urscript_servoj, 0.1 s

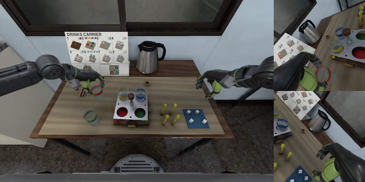R joints 114 86 -108 134 73 -62 38, 390 -292 215, 0 0 -100, 97 25 0, 40, tips 15 19 124, 24 74 125, 6 75 125, -10 40 66, -21 39 60. L joints 89 67 -95 117 78 -49 14, 455 210 156, 0 0 -100, -76 65 0, 51, tips 15 -13 124, 24 -78 125, 6 -80 125, -10 -42 56, -22 -42 51. Torso joints 383. Base. Head 0 52. Camera 97 0 586, 62 0 -78, 0 -100 0
servoj([1.9844, 1.5063, -1.8798, 2.3346, 1.2816, -1.0900, 0.6567]) # right
rq_move(149) # right
set_thumb([0.015, 0.019, 0.124]) # right
set_index([0.024, 0.074, 0.125]) # right
set_middle([0.006, 0.075, 0.125]) # right
set_ring([-0.010, 0.040, 0.066]) # right
set_little([-0.021, 0.039, 0.060]) # right
servoj([1.5544, 1.1618, -1.6551, 2.0502, 1.3648, -0.8542, 0.2471]) # left
rq_move(119) # left
set_thumb([0.015, -0.013, 0.124]) # left
set_index([0.024, -0.078, 0.125]) # left
set_middle([0.006, -0.080, 0.125]) # left
set_ring([-0.010, -0.042, 0.056]) # left
set_little([-0.022, -0.042, 0.051]) # left
set_torso([0.383])
set_base([0.000, 0.000, 0.0000])
set_head([-0.0008, 0.8999])

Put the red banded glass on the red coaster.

servoj([1.9770, 1.5075, -1.8856, 2.3358, 1.2705, -1.0813, 0.6598]) # right
rq_move(148) # right
set_ring([-0.010, 0.040, 0.065]) # right
set_little([-0.021, 0.039, 0.059]) # right
servoj([1.5742, 1.1155, -1.6458, 2.0866, 1.5059, -0.8623, 0.0417]) # left
rq_move(158) # left
set_thumb([0.015, -0.028, 0.123]) # left
set_index([0.024, -0.070, 0.125]) # left
set_middle([0.006, -0.072, 0.124]) # left
set_little([-0.021, -0.042, 0.051]) # left
set_torso([0.386])
set_base([0.000, 0.000, 0.0001])
